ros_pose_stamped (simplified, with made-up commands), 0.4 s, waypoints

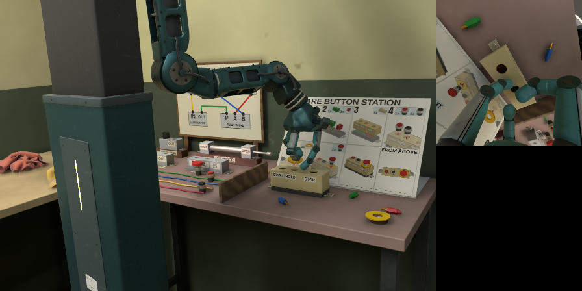R 375 -144 76, 0 -1 -100, -64 77 0, 10, tips 0 0 152, 17 10 112, -17 10 112. Base. Camera -522 -747 366, 68 70 -21, 71 -71 -6
pose: {position: {x: 0.3746, y: -0.1435, z: 0.0756}, orientation: {x: 0.340, y: -0.941, z: 0.002, w: 0.002}}
gripper: {position: 0.0102}
thumb: {thumb_x: 0.0000, thumb_y: -0.0002, thumb_z: 0.1525}
index: {index_x: 0.0172, index_y: 0.0099, index_z: 0.1122}
middle: {middle_x: -0.0174, middle_y: 0.0101, middle_z: 0.1123}
base: {forward: 0.0000, left: 0.0000, turn_left: 0.000}

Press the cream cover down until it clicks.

pose: {position: {x: 0.3748, y: -0.1437, z: 0.0616}, orientation: {x: 0.344, y: -0.939, z: 0.002, w: 0.002}}
gripper: {position: 0.0112}
thumb: {thumb_x: 0.0000, thumb_y: 0.0007, thumb_z: 0.1522}
index: {index_x: 0.0174, index_y: 0.0099, index_z: 0.1121}
middle: {middle_x: -0.0176, middle_y: 0.0100, middle_z: 0.1122}
